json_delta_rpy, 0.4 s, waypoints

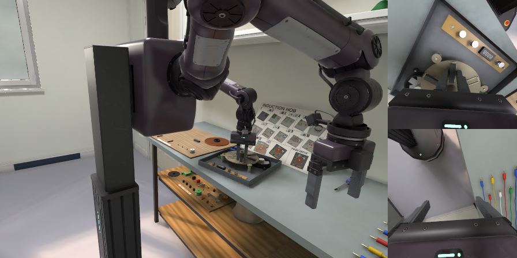R 201 -520 213, 0 0 -100, 97 -25 0, 110. L 457 -26 61, 0 1 -100, -66 76 0, 20. Base. Camera -275 -693 466, 55 79 -27, 83 -56 2

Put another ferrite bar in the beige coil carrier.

{"right": {"position": {"x": 0.3, "y": -0.3, "z": -0.3}, "rotation": {"roll": 0.5, "pitch": -0.5, "yaw": 0.2}}, "left": {"position": {"x": 4.0, "y": 35.2, "z": 31.1}, "rotation": {"roll": -0.2, "pitch": -0.6, "yaw": 0.0}}, "base": {"forward": -0.1, "left": 0.7, "turn_left": 0.0}}
